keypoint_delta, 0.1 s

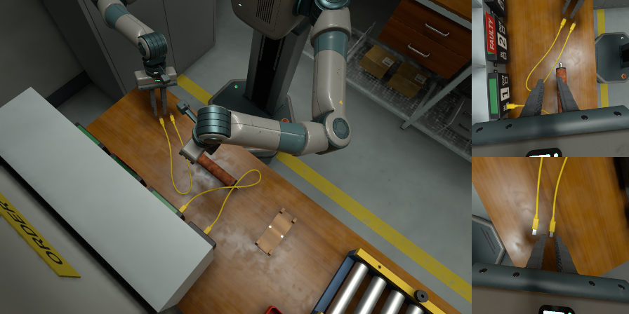R -227 933 591, -6 96 -28, -92 -17 -35, 22. L -81 802 371, -25 95 19, 56 -2 83, 30. Base. Camera 965, 5 91 40, 100 -6 0

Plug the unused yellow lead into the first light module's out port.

R499513496500501499500500499 L500500500 B500500500
